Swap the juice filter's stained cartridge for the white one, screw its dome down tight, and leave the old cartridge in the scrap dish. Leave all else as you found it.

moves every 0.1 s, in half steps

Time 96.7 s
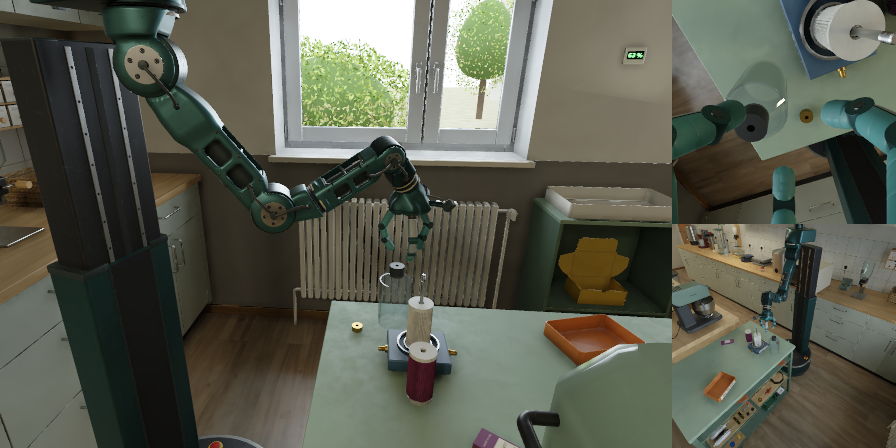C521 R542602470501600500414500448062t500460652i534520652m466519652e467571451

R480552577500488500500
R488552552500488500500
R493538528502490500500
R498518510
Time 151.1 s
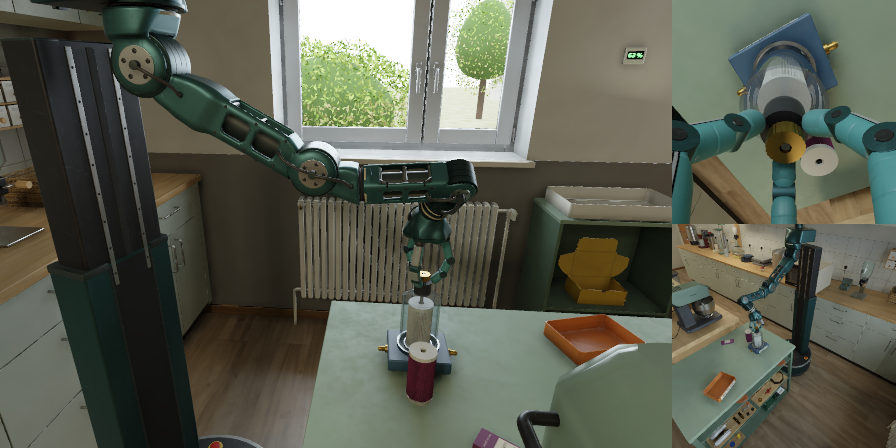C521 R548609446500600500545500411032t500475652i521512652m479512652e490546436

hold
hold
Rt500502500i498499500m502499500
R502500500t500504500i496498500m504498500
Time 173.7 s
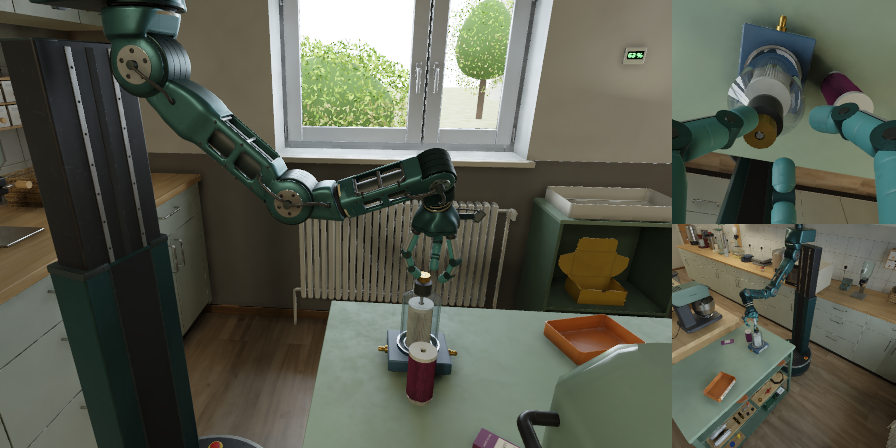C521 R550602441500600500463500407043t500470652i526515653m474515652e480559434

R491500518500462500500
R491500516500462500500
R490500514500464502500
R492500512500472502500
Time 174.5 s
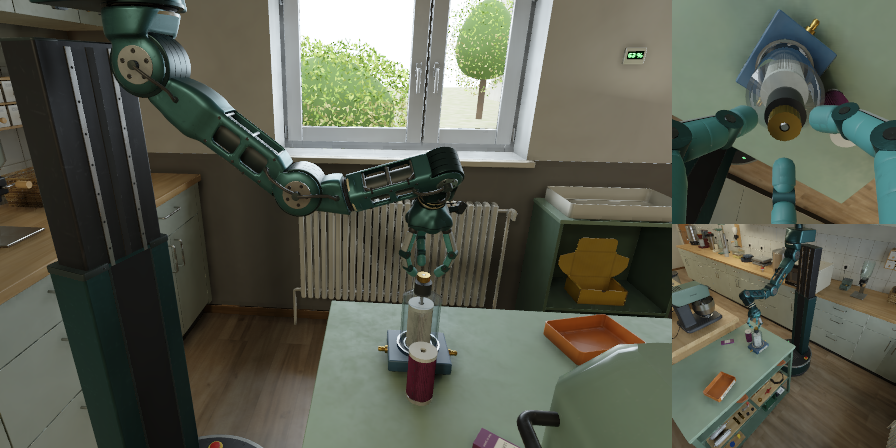C521 R548602446500600500499500400044t500469652i526515653m474515652e483556435

hold
R500502500500494500500
R500506500500486500500
R498512500500478500500
R498516500500470500500
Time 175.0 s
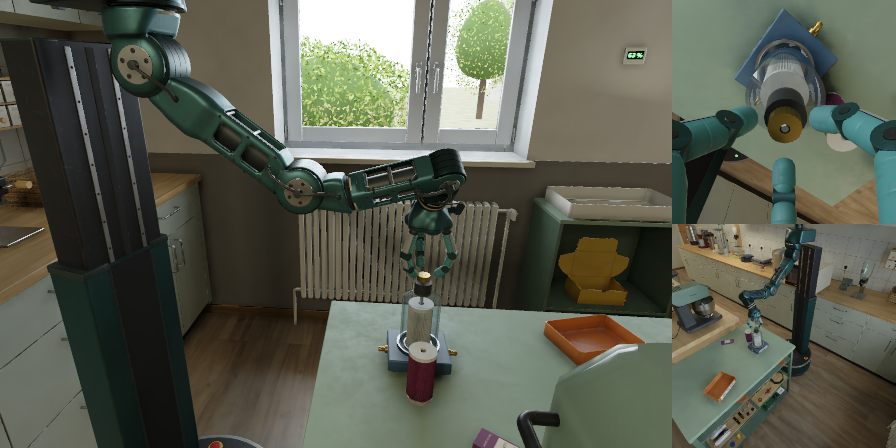C521 R548604446500600500508500400044t500469652i526515653m474515652e484555435

R500516500500466500500
R500516502500464500500
R500516500500466500500
R500514500500470500500
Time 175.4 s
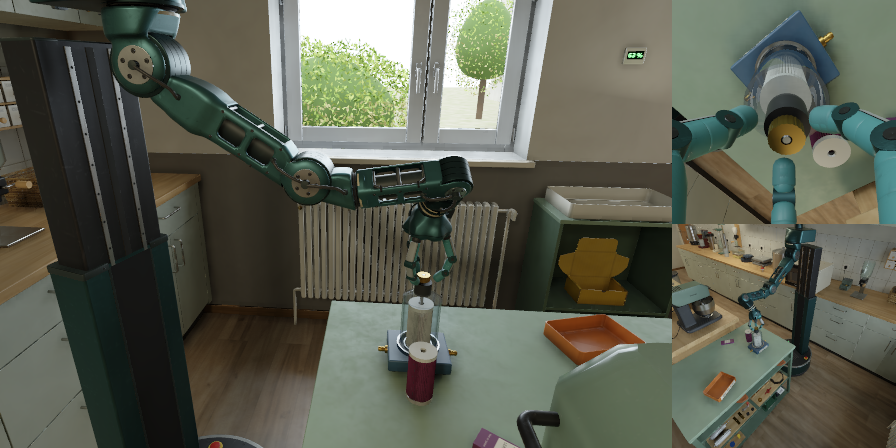C521 R548607446500600500532500405044t500469652i526515653m474515652e488550436

R500512500500478500500
R500508500500486500500
hold
R500500500500498500500
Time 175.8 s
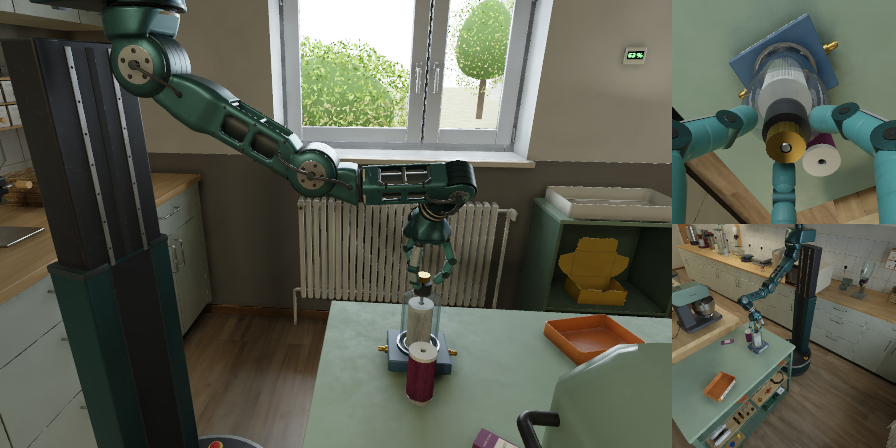C521 R548609446500600500543500410044t500469652i526515653m474515652e490547436

hold
hold
Rt500503500i497498500m502499500
Rt500508500i492495500m507496500
Rt500512500i489494500m510494500
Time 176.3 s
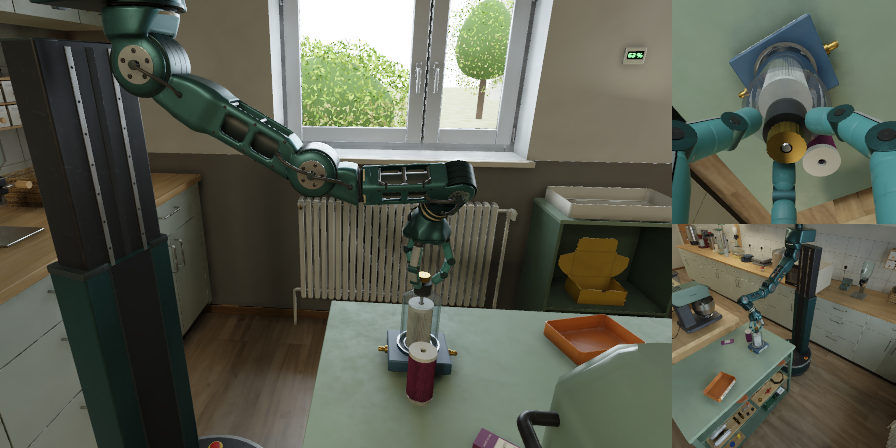C521 R548609446500600500543500410038t500473652i523513653m476514652e490547436

Rt500504500i498499499m503499500
Rt500502498i493496496m505497497
hold
R498502500500506500500t500506498i490494497m509495497
R498502500500538500500i491495498
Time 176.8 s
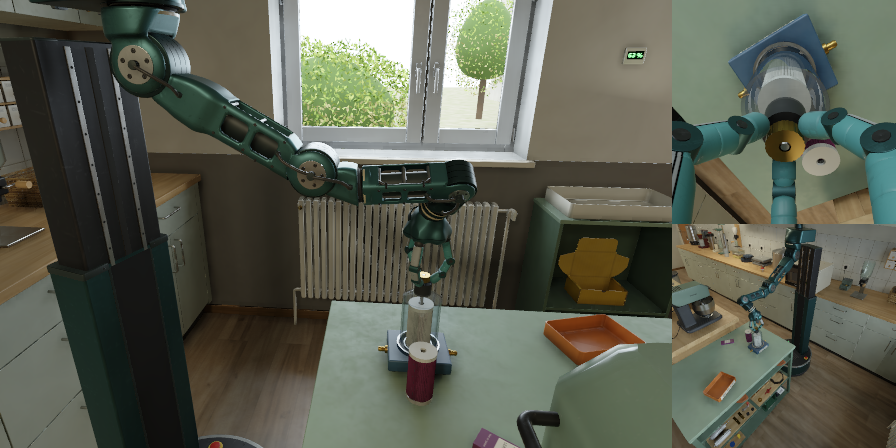C521 R548609446500600500542500409025t500480651i518511651m481511651e489547436

R498502500498574500500t500506499i491495497m508495497
R496504500500594502500t500506498i490494496m510494496
R496504500502592500500t500507497i489494495
R496504500502560500500t500507497i487493494m511493495
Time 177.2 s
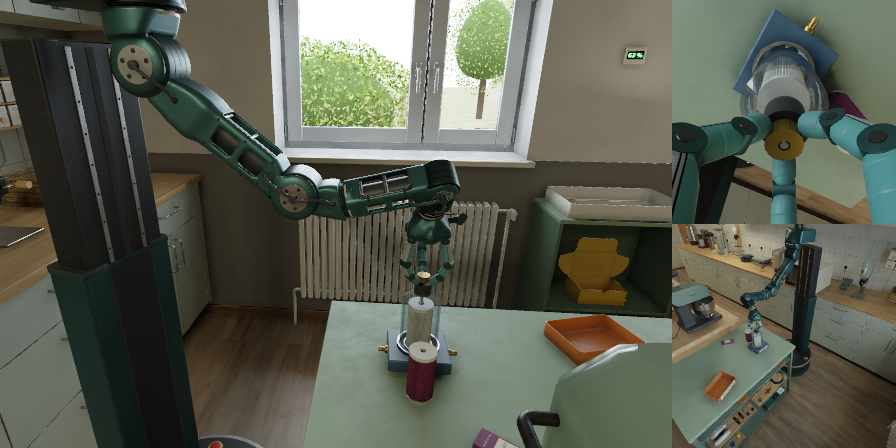C521 R548608446500600500487500401023t500481652i518510652m482510652e480559436

R498504502502526500500t500508496i486492493m511493494
Rt500509496i485491493m512493494
R498504502500502502500t500510496i484490492m514492493
Rt500511495i483490491m515491492
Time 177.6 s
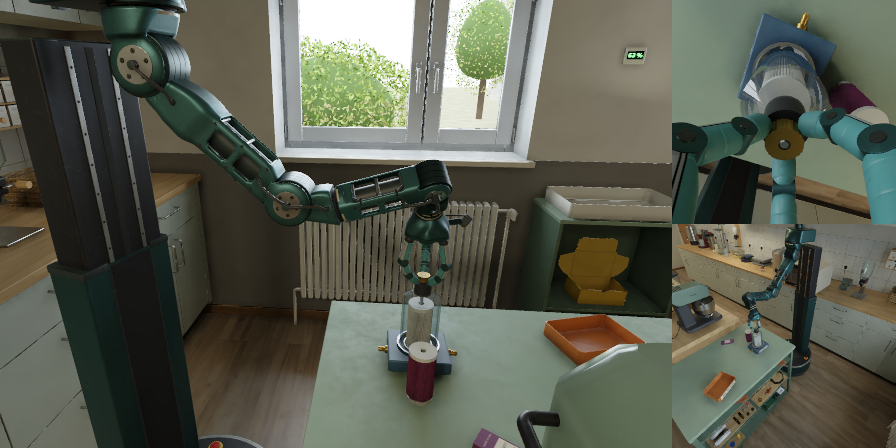C521 R548608446501600500476500403024t500481651i518511652m482510652e478561436

Rt500512495i482489490m516491492
R498504502502506502500t500512494i480489489m517490491
R498506500502522502500t500513494i479488488m518490490
R498506500502536502500t500514493m519489489
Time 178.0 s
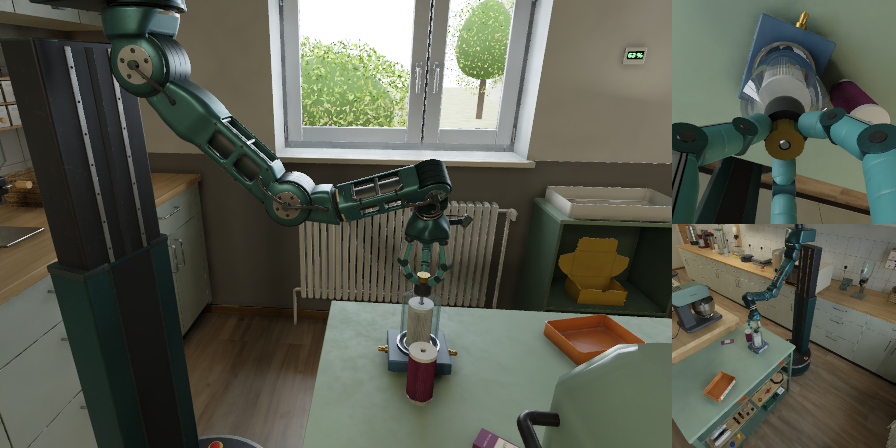C521 R548608446500600500474500403023t500481651i518511652m482510652e478562436

R498504502500530500500t500515493i478487487m520488488
Rt500516492i477487486m521488487
Ri476486486m522487487
R498504500502502502500t500517491i475485484m523487485
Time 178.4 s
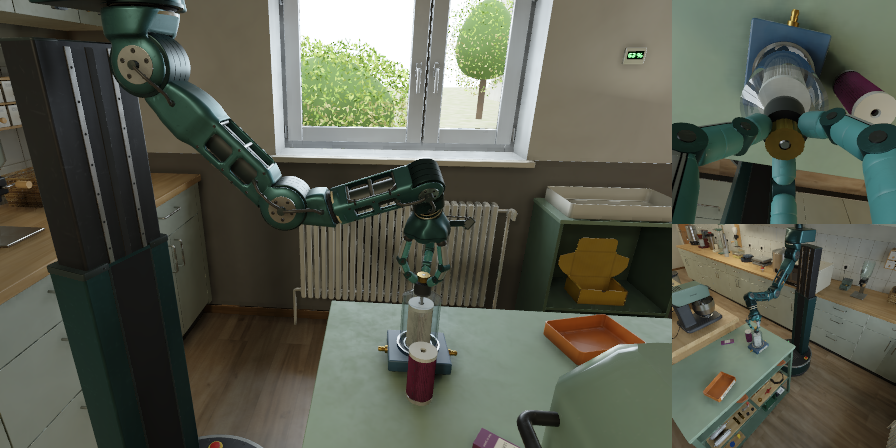C521 R548608446501600499460500409024t500481651i518511652m482510652e476564437

Rt500518491i474485484m524486485
R498504500502504502500i473484483m525486484
R498504500502520502500t500519490i472484482m526485483
R498504500502536500500t500520489i471483481m527484482
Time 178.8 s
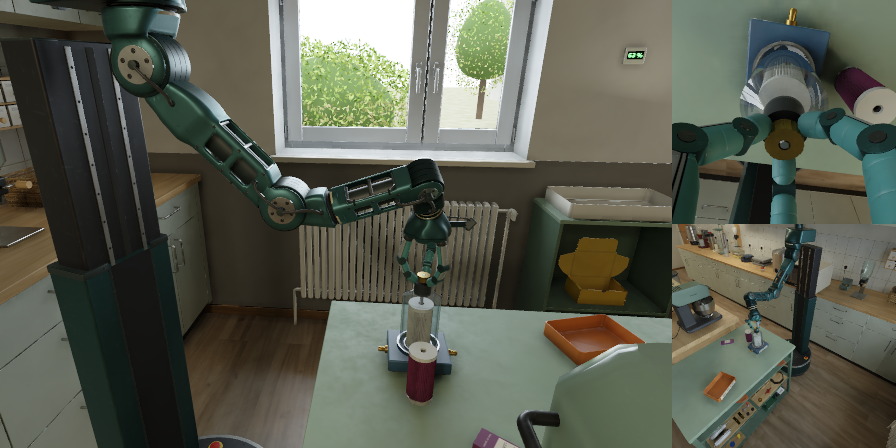C521 R548608446500600500452500412023t500481651i518510652m482510652e476564437

R498504502500530500500t500521489i471483480m528484481
Rt500522488i470483479m529483480
hold
R498504502502502500500t500523487i469482477m530483478
R500500500500500500500t500524486i468481476m531482477
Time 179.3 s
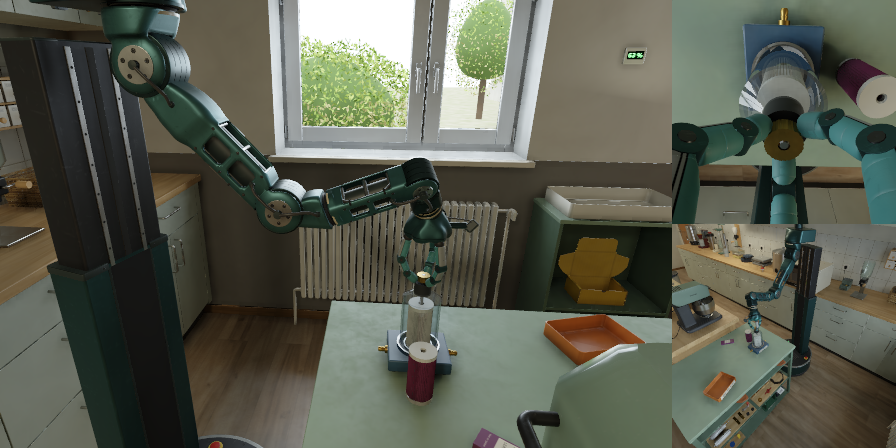C521 R548608445500600499444499417023t500481651i517510652m482510652e474566437

Ri467481475m532482476
Rt500525485i466481474m533481475
hold
Rt500526485i465480473m534480474
R498502500502500500500t500521488i471483479m529483480
R498504500504498500500t500508496i486492492m513492492
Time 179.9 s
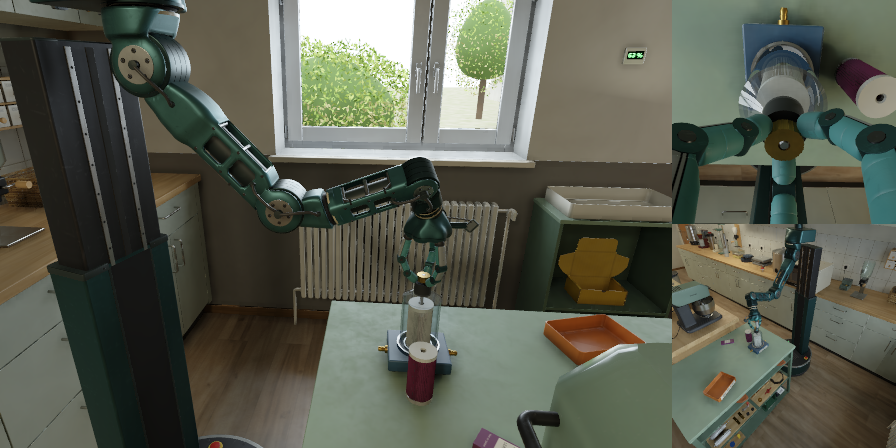C521 R548608446500600498445499417022t500482651i517510652m482510652e474565437

R498500500504494500500t500496500i501501499m499501499
R500496500502488500500t500493501i505503500m496503500
R502496498500464502500t500493502m495503501
R502496498500436500500i504502501
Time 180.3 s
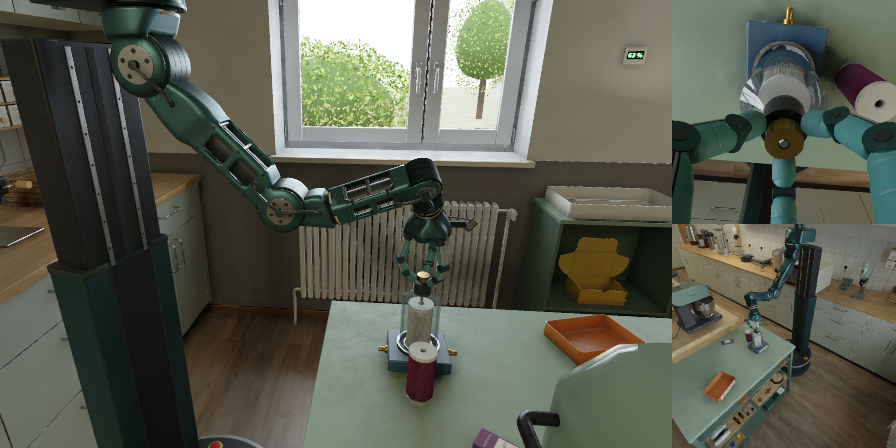C521 R548608446500600500451500413030t500476652i520512652m480511651e476564437

R502498500500420500500t500499501i501501501
R500498500500416500500
R500498500500416500500
R500500500502418500500
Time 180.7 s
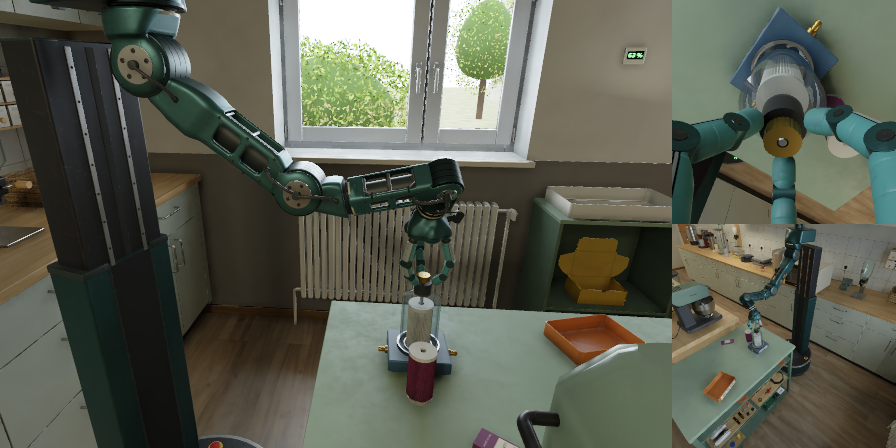C521 R548608445500600499512499401035t500474653i522513653m478513652e484554435

R500500502502444500500
R500498502500476502500
hold
R500498500500500500500
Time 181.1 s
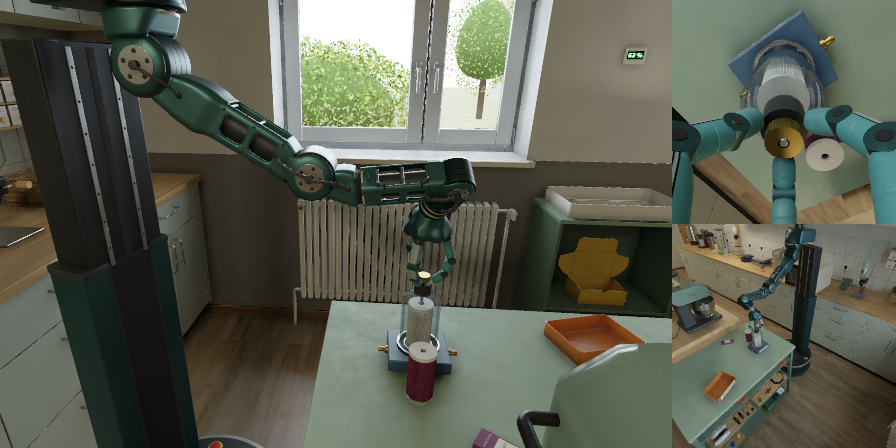C521 R548608446500600499537500407035t500474653i522513653m478513652e489548436

hold
hold
Rt500503499i498499499m501499500
Rt500506499i495497499m504498500
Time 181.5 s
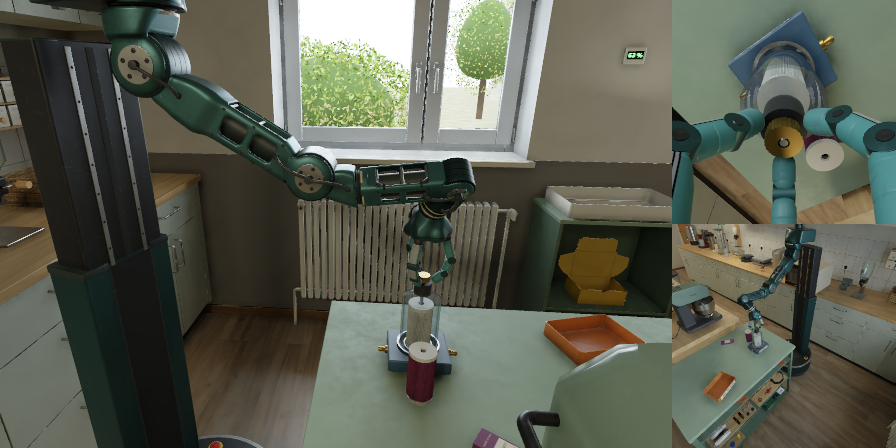C521 R548608446500600500537500407034t500475653i522513653m478513652e489549436

Ri495497500
Rt500505500m504497500
Rt500499500i496498500m504497500
Rt500502499i496498498m504498498
Rt500515493i481489489m518490490
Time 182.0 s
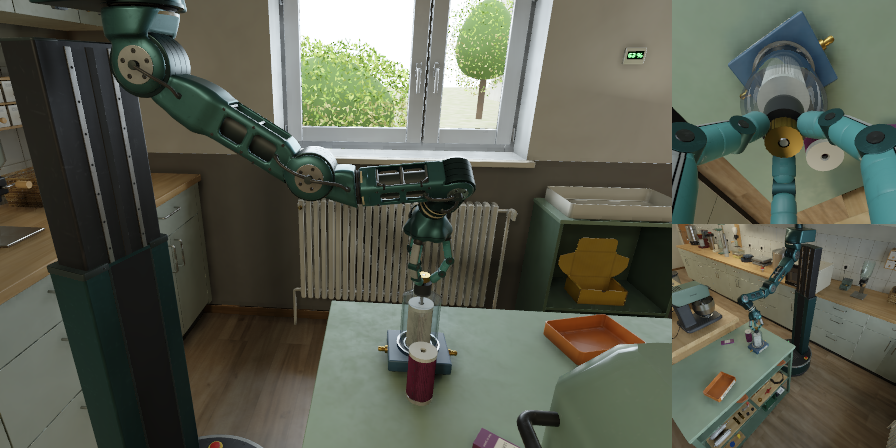C521 R548608446500600500536500407025t500479652i518510653m482510653e489549436

Rt500526486i469482477m530483478
R500500500500502500500t500530481i464479470m535480471
R500500498500532500500t500529482i465480471
R500498498500566500500t500528483m534480473
